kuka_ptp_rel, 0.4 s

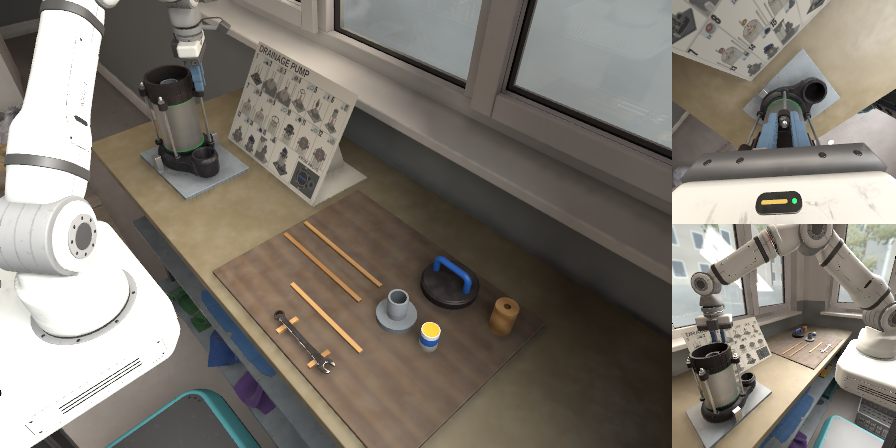R joints -42 44 73 0 63 80, 545 437 238, 0 1 -100, -62 -78 -1, 18. Torso joints 563. Base. Camera 45 -650 809, 49 55 -68, 74 -67 -1

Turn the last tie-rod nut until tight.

PTP_REL {A1 0.05, A2 0.18, A3 -0.30, A4 0.12, A5 0.16, A6 -1.57}
GRIP(8.7)
